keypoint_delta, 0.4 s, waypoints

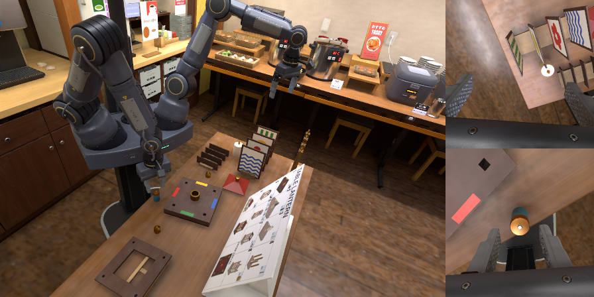R -178 699 632, 0 100 0, -82 0 -58, 46. L 299 407 954, 0 100 0, -80 0 -61, 110. Base. Camera 772, 7 61 79, 99 -11 0

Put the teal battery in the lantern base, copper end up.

R501532499500500499500500499 L500500500500500500500500500 B500500500
